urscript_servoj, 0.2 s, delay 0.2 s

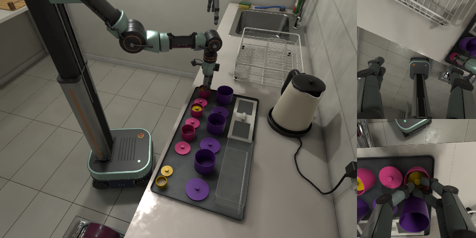R joints 29 -7 59 -6 -89 -65, 566 -172 57, -1 1 -100, 36 93 0, 3, tips 0 -13 146, 12 15 147, -12 -1 141. L joints 49 -18 65 -13 -115 98, 619 89 291, 0 0 -100, 0 -100 0, 126, tips 0 75 145, 12 -74 147, -12 -74 147. Torso joints 944. Base. Camera 385 -1008 726, 4 68 -73, 100 -6 0
servoj([0.5131, -0.1253, 1.0215, -0.1016, -1.5481, -1.1370]) # right
rq_move(249) # right
set_thumb([0.000, -0.013, 0.146]) # right
set_index([0.012, 0.015, 0.147]) # right
set_middle([-0.012, -0.001, 0.141]) # right
servoj([0.8600, -0.3134, 1.1332, -0.2252, -2.0073, 1.7154]) # left
rq_move(0) # left
set_thumb([0.000, 0.075, 0.145]) # left
set_index([0.012, -0.074, 0.147]) # left
set_middle([-0.012, -0.074, 0.147]) # left
set_torso([0.944])
set_base([0.000, 0.000, 0.0000])

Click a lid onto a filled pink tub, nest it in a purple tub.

servoj([0.5033, -0.1306, 1.0896, -0.1074, -1.6057, -1.1416]) # right
rq_move(247) # right
set_thumb([0.000, -0.014, 0.145]) # right
set_base([0.000, 0.000, 0.0003])
